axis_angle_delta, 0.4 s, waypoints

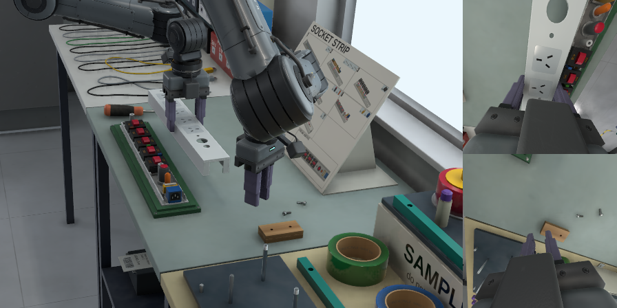R 219 -196 95, 0 0 -100, 84 54 0, 24. L 181 151 98, 0 -1 -100, -100 -2 0, 58. Base. Camera -281 -1317 786, 33 83 -44, 94 -34 5

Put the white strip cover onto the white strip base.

right position: 4.2 2.6 -1.3; rotation: 0.00 0.00 1.00 32.4
left position: -6.9 -0.6 2.6; rotation: 0.83 -0.45 0.33 0.7; gripper: 4.8
base: 0.0 0.0 0.0
